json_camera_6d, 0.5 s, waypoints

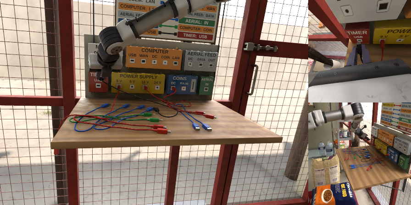R -211 -105 782, -38 37 85, 90 -5 42, 15. Base. Camera 231, 7 -96 -26
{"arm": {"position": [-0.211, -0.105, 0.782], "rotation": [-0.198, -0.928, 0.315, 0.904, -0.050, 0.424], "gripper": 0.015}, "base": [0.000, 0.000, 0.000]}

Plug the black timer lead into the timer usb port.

{"arm": {"position": [-0.231, -0.070, 0.802], "rotation": [-0.086, -0.887, 0.453, 0.980, 0.007, 0.199], "gripper": 0.000}, "base": [0.000, 0.000, 0.000]}
